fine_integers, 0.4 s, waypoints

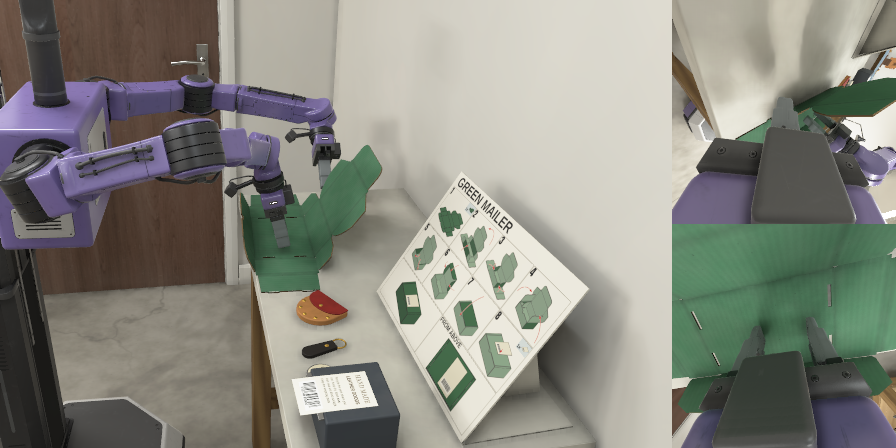R 514 -21 904, 23 0 -97, -1 -100 0, 61. L 649 199 933, 0 -74 -67, 0 -67 74, 0. Base. Camera 383 -1321 1606, 17 87 -46, 98 -17 6
51430,-2134,90389,-31189,103,-3606,6054,64920,19867,93267,23057,-67,-29,0,0,0,0

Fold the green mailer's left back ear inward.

51549,-2419,89103,-31261,104,-3344,6054,64923,19844,93224,23050,-70,-34,8,0,0,-3
